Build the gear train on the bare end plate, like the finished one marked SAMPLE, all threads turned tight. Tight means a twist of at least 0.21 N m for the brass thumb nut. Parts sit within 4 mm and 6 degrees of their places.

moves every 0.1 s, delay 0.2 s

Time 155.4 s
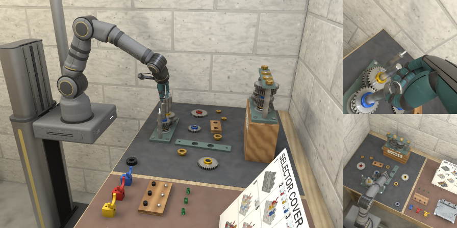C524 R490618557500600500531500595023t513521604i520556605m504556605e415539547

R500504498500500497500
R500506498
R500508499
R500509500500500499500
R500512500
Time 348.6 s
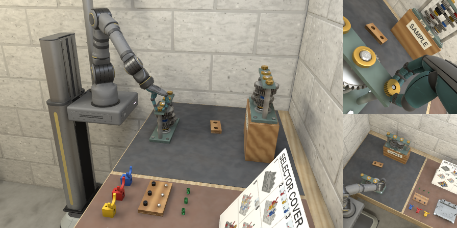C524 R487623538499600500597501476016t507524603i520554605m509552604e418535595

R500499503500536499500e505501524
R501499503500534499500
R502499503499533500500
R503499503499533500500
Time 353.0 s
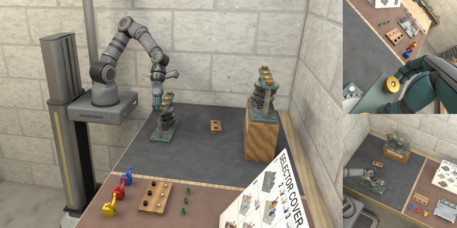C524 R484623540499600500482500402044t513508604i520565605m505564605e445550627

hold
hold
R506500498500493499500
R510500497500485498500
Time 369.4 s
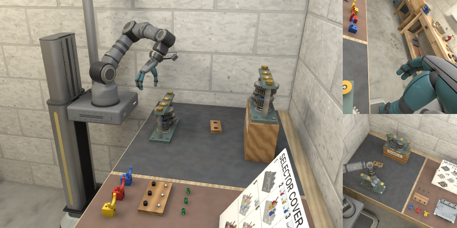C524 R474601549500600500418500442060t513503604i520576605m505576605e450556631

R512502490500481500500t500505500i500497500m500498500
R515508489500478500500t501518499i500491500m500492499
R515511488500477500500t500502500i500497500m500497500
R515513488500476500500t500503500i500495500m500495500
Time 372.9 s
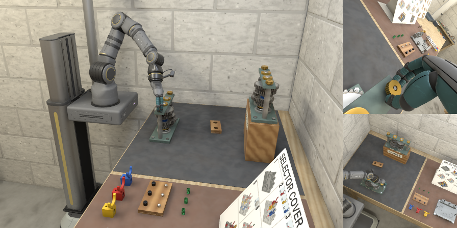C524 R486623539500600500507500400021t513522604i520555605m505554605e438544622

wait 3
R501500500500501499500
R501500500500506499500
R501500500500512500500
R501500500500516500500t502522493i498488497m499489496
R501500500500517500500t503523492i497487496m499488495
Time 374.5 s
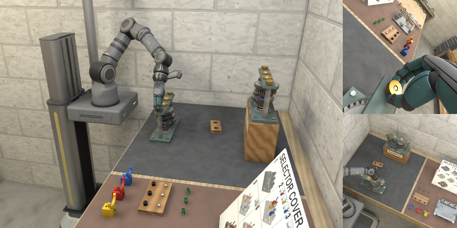C524 R486623539501600500467500405020t509522604i520554605m506554605e449553627

hold
Rt510527489i497486495
hold
hold
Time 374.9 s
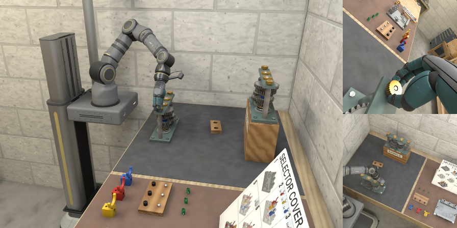C524 R486623539501600500463500407020t509522604i520554605m506554605e450553627

Rt510536483i497481492m499481490
Rt511538481i497479492m499480490
Rt511538480i497479491m498480489
hold
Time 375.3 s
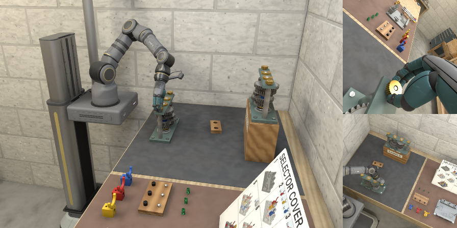C524 R486623539500600500463500407020t511522604i519555605m508554605e450553627

Rm502482491
hold
R501500499
hold
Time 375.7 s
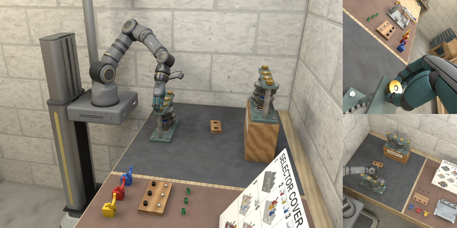C524 R486623539501600500464500407020t513522604i516556605m504553605e450553627

Rt506538480
hold
R502500499500504500500
R502500499500510500500
R502500499500514500500
R502500499500516500500
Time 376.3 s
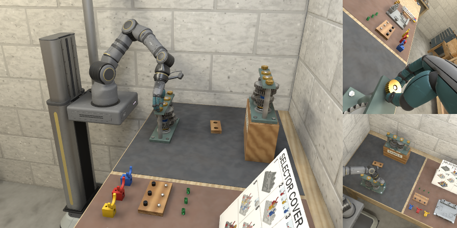C524 R486623540500600500461500408020t513522604i516555605m506553605e451554627

R502500499500514500500
hold
hold
hold
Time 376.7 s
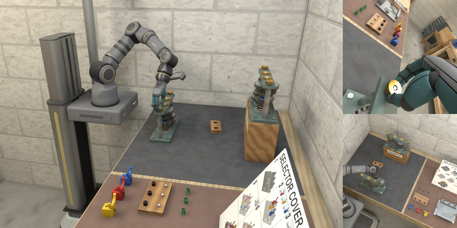C524 R486623539500600500447500415020t510522604i516555605m506553605e455557626

Rm498480489
hold
hold
R501500499500504500500m500482491
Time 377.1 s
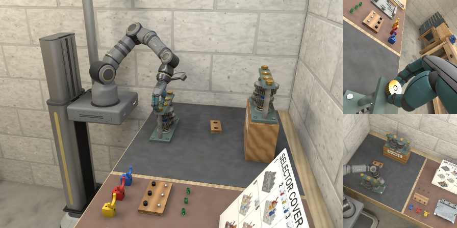C524 R486623539500600500446500416020t509522604i516555605m505553605e455557626

R501500499500507500500
R501500499500509500500i501477491m503486493
R501500499500509500500i501477490m505489494
hold
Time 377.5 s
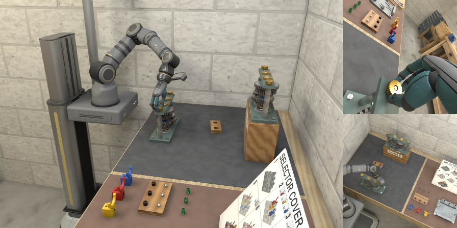C524 R486623540500600499441500419017t509523604i515556605m500550604e457558626

Ri504476490m501486493
hold
hold
Rt509536481i498478491m501489494
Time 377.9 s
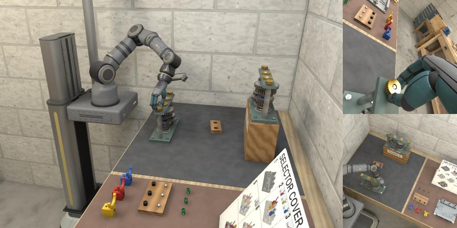C524 R485623540500600500437500422017t510523604i517556605m504550604e458559626

hold
R502501498500500500500
hold
hold
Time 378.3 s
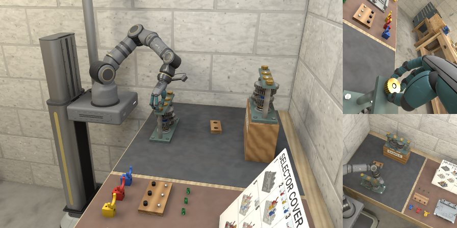C524 R485623540500600500436500423014t511524603i526554605m503548603e458559626

hold
R501500498500500500500
Rt510535481i490479490
hold
Ri489478489m501491495
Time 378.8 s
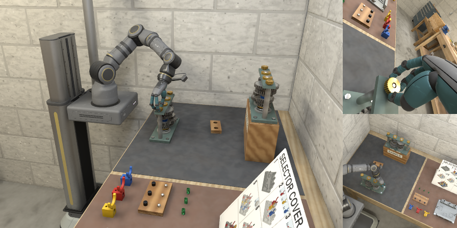C524 R485623541500600500435500424014t511525603i528554605m503547603e458560626

Rt510535481i487477489m501492496
hold
R501500497
R502500497t508525489i494480493m500494497
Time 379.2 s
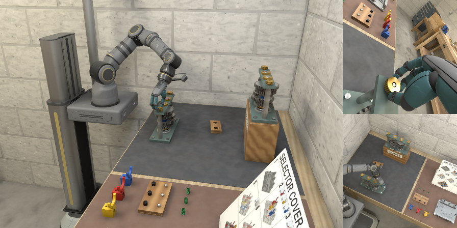C524 R485623541500600500436500424014t512525603i524556605m504547603e458560626

R503499496500499499500t502508498i497494499m500498499
R504499495t500499500i499501500m500501500
R504499495t500499500i500501500m500501500
R504499495500499500500t501499500i500502500m500502500
Rt501499500i500502500m500502500
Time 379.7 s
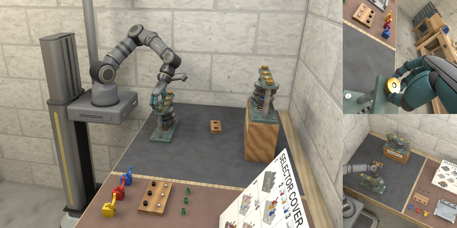C524 R485623540500600500436500423018t511522603i523558606m503549603e458559626

Rt501495500i500506500m500509501
Rt502493501i498506500m501514501
R502500497t503493501i498503500m501514501
Rt502497501i498500500m503509501
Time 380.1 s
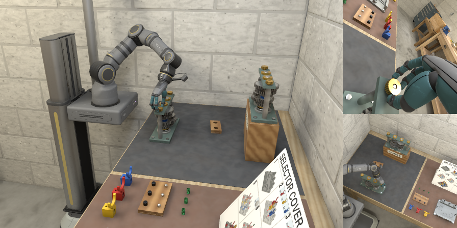C524 R486623539500600500436500423032t512517604i522564606m503559605e458559625

Rm502502501
Rt500501500i499499500m501498500
hold
hold
Rt500502500i500498500m500498500
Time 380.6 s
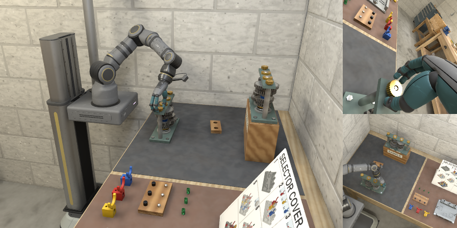C524 R486623539500600500437500423035t513516604i520563606m505563605e458559625

R500500500t500506499i499496499
Rt500502500i500497500
Rt499504500i500494500m500495500
Rt499503500i500496500
Ri500495500m500495500
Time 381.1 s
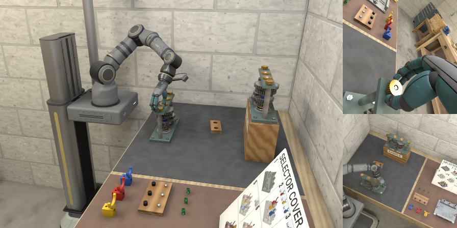C524 R486623540500600500437500423028t513519604i520559605m505561605e458559625

Rt500499500i500499500m500495500
R500499499501499500500m500495500
Rt501508499i499495499m500497499
R500500500t502518495i499490497m500493496
Rt502520494i499489497m500492496
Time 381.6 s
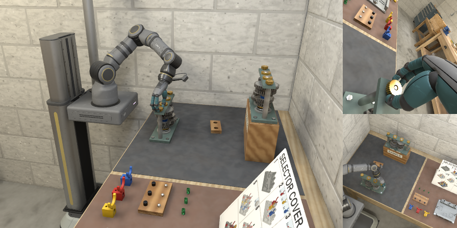C524 R486623540500600500437500422025t513519604i520557606m505555606e458559625

Rt501520494i499489497m500490496
hold
Rt501520494i498488496
hold
Rt502521493i497488496m499490496
Rt502522493
hold
Rt502523492i498487496m500489496
hold
Rt502524492
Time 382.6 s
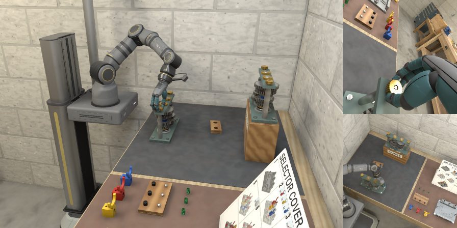C524 R486623540500600500437500422021t513522604i521555605m505555605e458559625

Rt502524491m500489495
R500500499500504500500t502525491i497486496m499488495
R500500500500510500500i497486495
R500500500500515500500t502526490i497485495
R500500500500517500500t503526490
R500500500500518500500
R499500500500517500500
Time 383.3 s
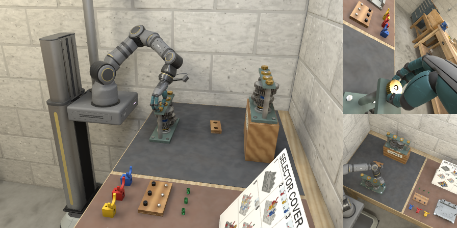C524 R486623540500600500427500431020t510523604i520555605m504555605e460561624

R499500500500516500500t507526490m500487494
R499500500500516500500
R499500500501516500500
R500500500501515500500
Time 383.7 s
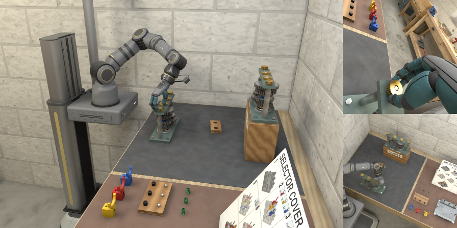C524 R486623539500600500417500444020t508523604i520555605m504555605e464564621

R500500500500515500500t510526490
R500499501500515500500
R499499501500512500500
Rt512526490m500486494
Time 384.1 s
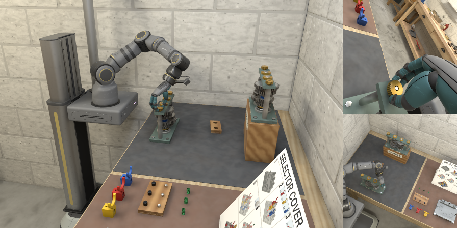C524 R487623539500600500409500458019t507523604i520554605m504555605e467567618

hold
hold
Rt513527489
hold
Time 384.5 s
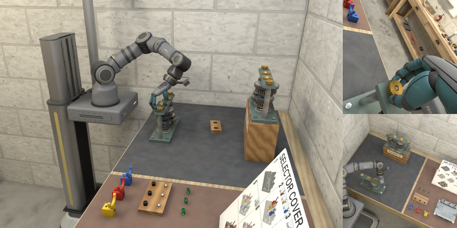C524 R486623539500600500406500465019t507523604i521554605m505555605e468567617

R500500500500502500500
R500500500500504500500t514527489i497485494
R500500500500507500500t511521493i498489496m500489496
R500500500501509500500t504507499i499496499m500496499
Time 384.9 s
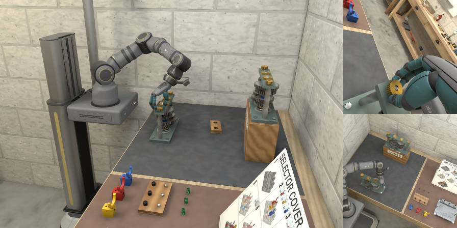C524 R486623539500600500406500467019t508523604i521554605m505555605e468568616

R500500500501509500500t500499500i500501500m500501500
R500500500500508500500t500499500i499502500
R500500500500506500500t501498500i499502500m500502500
Rt501498500i499502500m500502500
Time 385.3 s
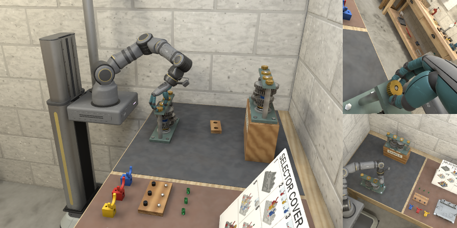C524 R486623540500600500403500476023t507521604i521557605m505557605e469569614

Rt502494500i500505500m500506500
Rt504492501i500509500m500507500
Rt504494501i500507500
Ri499503500
